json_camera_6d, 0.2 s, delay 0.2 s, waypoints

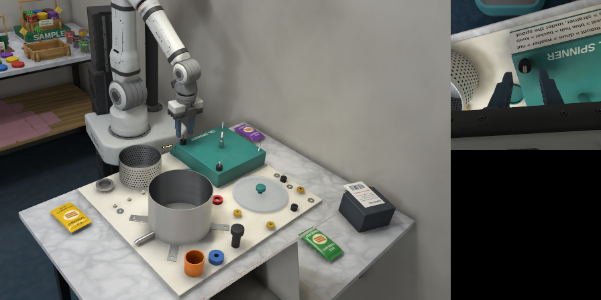R -141 -62 1447, -9 83 55, 82 -25 52, 37. Base. Camera 872, 9 -83 -55
{"arm": {"position": [-0.141, -0.062, 1.447], "rotation": [-0.567, -0.495, 0.658, 0.819, -0.251, 0.517], "gripper": 0.037}, "base": [0.000, 0.000, 0.000]}

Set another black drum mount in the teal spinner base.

{"arm": {"position": [-0.110, -0.062, 1.424], "rotation": [-0.575, -0.494, 0.652, 0.813, -0.251, 0.526], "gripper": 0.036}, "base": [0.000, 0.000, 0.000]}
